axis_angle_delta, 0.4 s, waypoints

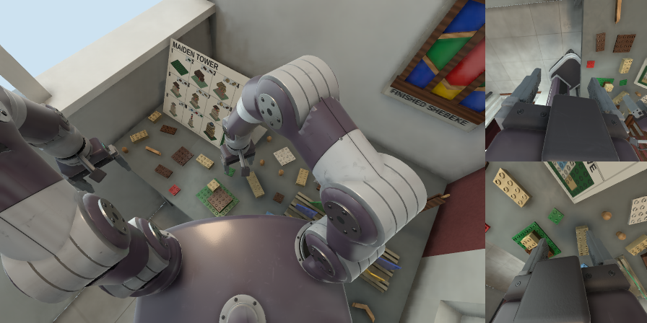R 360 -9 95, 2 1 -100, 34 -94 -1, 75. L 281 343 222, 0 -1 -100, 57 -82 1, 94. Base. Camera 6 -2 781, 47 -3 -88, -6 -100 0

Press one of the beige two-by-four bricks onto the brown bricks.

right position: 5.8 -10.0 0.0; rotation: 0.01 -0.06 -1.00 26.2
left rotation: 0.87 0.48 -0.14 0.1
base: 0.0 0.0 0.0
